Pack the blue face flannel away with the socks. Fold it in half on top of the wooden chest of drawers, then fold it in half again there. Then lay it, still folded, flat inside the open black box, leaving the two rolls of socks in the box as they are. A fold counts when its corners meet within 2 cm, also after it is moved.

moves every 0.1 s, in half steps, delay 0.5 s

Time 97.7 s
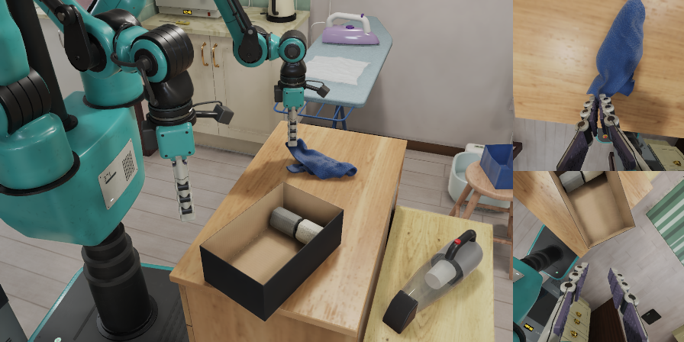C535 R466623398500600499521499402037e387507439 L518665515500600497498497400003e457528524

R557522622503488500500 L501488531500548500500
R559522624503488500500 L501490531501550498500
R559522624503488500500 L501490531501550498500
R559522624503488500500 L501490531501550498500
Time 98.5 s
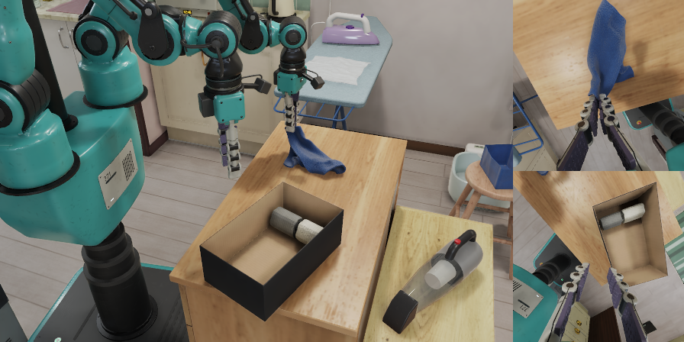C535 R483631437500600499532499405037e398508442 L518660525500600500450499413003e453524528

R554542607501490498500 L501502528501546498500
R551550597501492498500 L501506528503544500500
R547558589498492499500 L502512527503542500500
R545564583498494499500 L502514527500540500500
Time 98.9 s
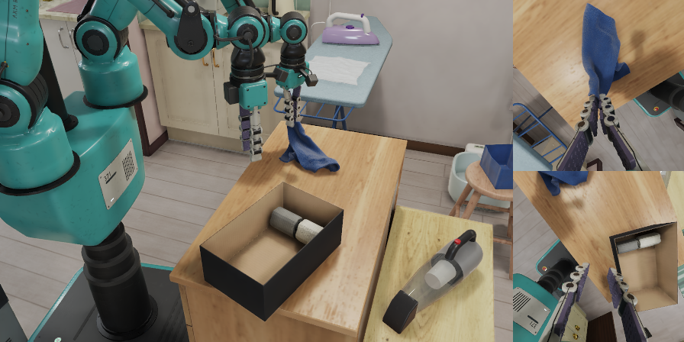C535 R493635458500600499538499408037e409511446 L518659530500600500428499431003e452524530

R543568579497494498500 L502518527500538500500
R541568575498494496500 L502518527500536500500
R541568575498494496500 L502520524500536500500
R538568572 L503518522500536500500
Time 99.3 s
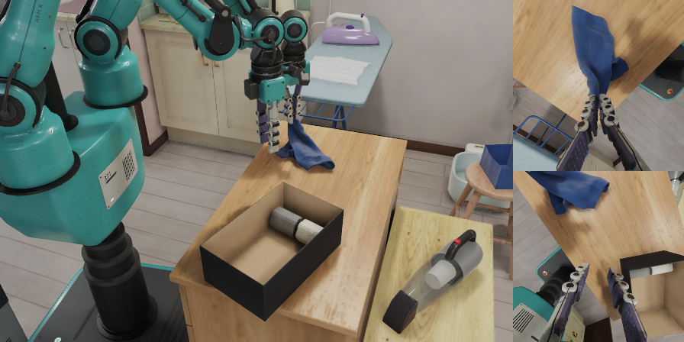C535 R502642476500600499543499410037e421517454 L519660535500600500412500452003e452524532

R534560564498496499500 L501516521500532500500
R527548551498496499500 L502512517500526500500
R517528531 L500506510
hold
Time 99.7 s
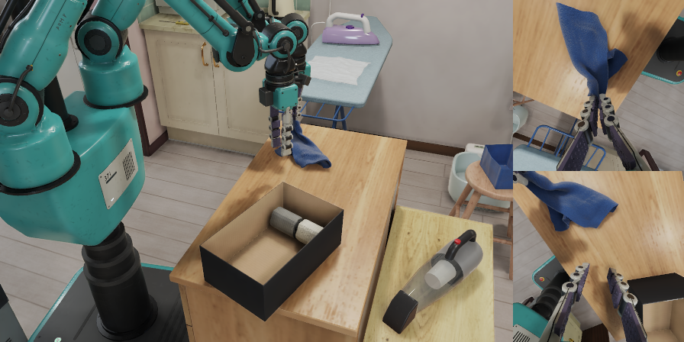C535 R510654489501600497547496412037e433527462 L520663540500600500404500472003e455527534

hold
hold
hold
hold
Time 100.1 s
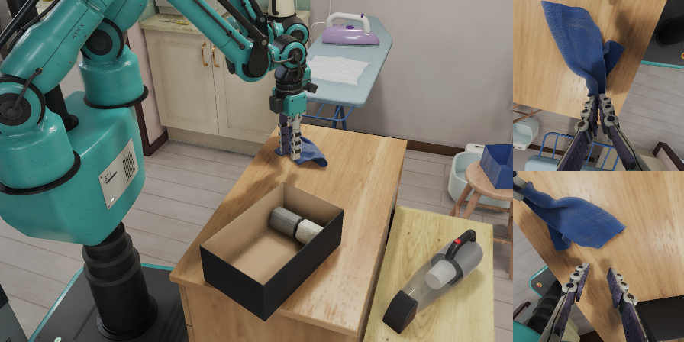C535 R515663498502600495548495413037e441537470 L520666543500600500401499488003e458529536

L497496498
R497496498 L498496496
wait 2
L498496499500502500500
hold
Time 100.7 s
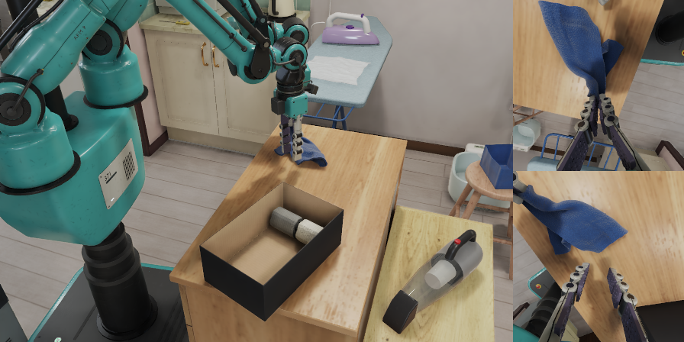C535 R516665500502600495549495413037e442539471 L520667544500600500400500490003e458529537

hold
R491490511502490501500 L500480500486504502500
R484482528504480501497 L504464501471508505500
R475476552506466502500 L510444503451510508500
R470478568506456502500 L514434505441514510500
R470490578502454501500 L515434504441514508500
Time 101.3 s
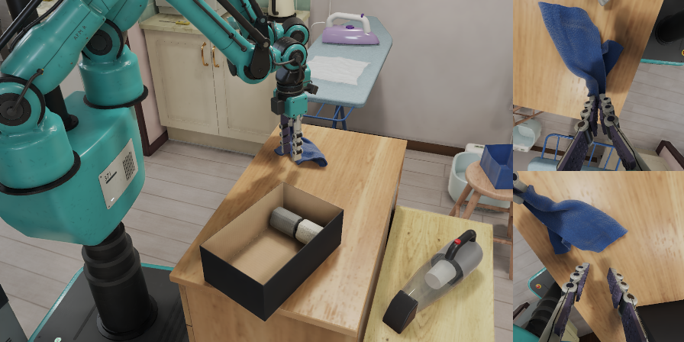C535 R516665500502600495549495413037e442539471 L520667544499600500400499491003e458529537

R473502580500454497500 L515440504445514506500
R474510576498460496500 L514450501455512503500
R477512566496466495500 L512460501463510502500
R484508543498478496500 L506472499476506502500
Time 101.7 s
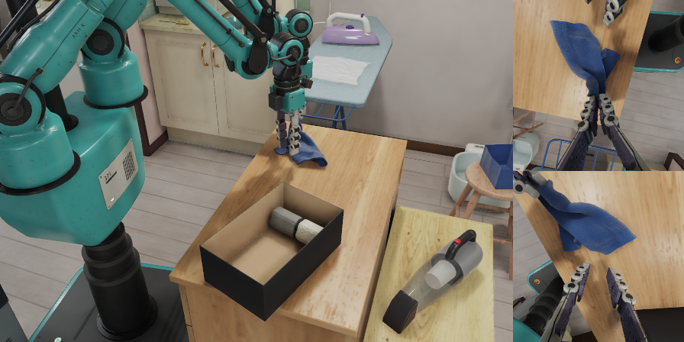C535 R514663506502600498559497420034e441538472 L522661544496598483400495495003e457529540

hold
hold
hold
L498496499
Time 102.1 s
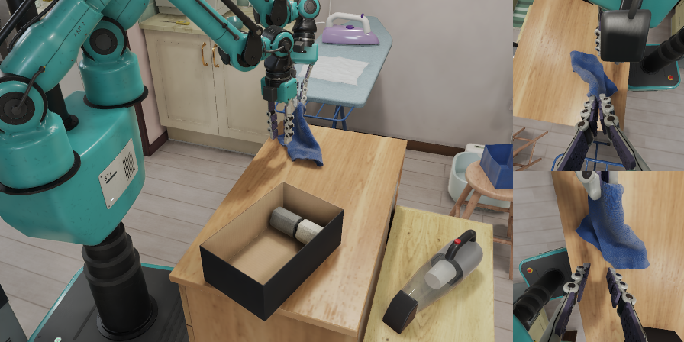C535 R509664519503600498578496437034e438538478 L524652545490589455400491505003e457531549

R498496499500500500500
hold
R496492492 L499490494503502500500
R488484473502500501500 L504476485508506496500
